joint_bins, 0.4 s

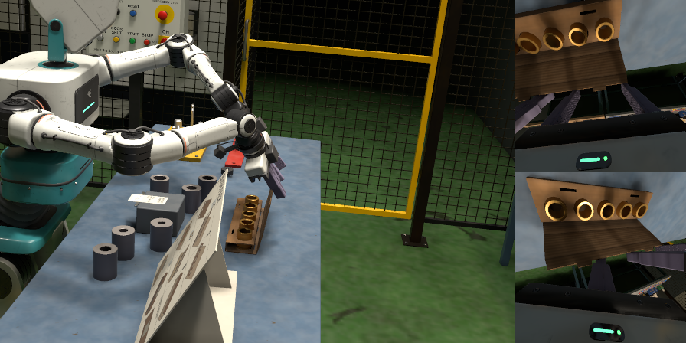R joints 88 22 -83 72 -98 59 -123, 664 -18 136, 43 41 -81, 1 89 45, 0. L joints 108 26 -113 91 66 -59 76, 657 117 147, 65 -1 -76, 1 100 0, 100. Torso joints 366. Base. Camera 672 -1756 825, -4 94 -34, 99 7 8

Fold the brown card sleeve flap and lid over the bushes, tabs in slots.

128 132 127 137 126 128 134 0 135 129 135 126 142 118 120 200 128 128 128 128
